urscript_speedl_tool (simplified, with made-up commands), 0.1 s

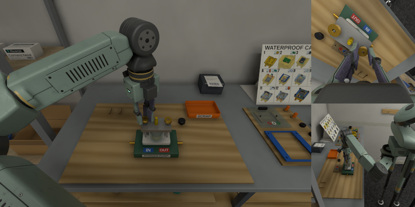R -37 335 344, 0 100 0, -77 0 -64, 22. Base. Head 0 39. Camera 1356, 0 63 78, 100 0 0

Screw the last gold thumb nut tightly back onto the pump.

speedl(in_tool([-0.004, 0.002, 0.001, 0.00, -0.01, 2.23]), a=5)
rq_move(229)
set_base([0.000, 0.000, 0.00])
set_head([0.00, 0.00])
